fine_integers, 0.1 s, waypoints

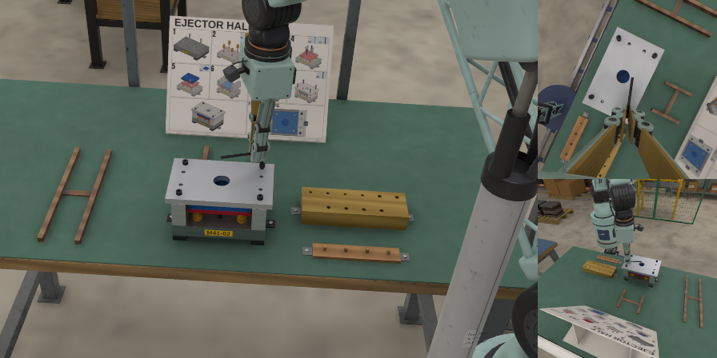R 669 364 170, -1 4 -100, 99 14 0, 5. Base. Camera -533 551 1069, 77 -14 -63, -14 -99 5
66947,36387,17012,-20452,-23486,-360,485,0,0,0

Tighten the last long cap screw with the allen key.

66934,36228,16912,-20287,-23609,-360,109,2,21,10
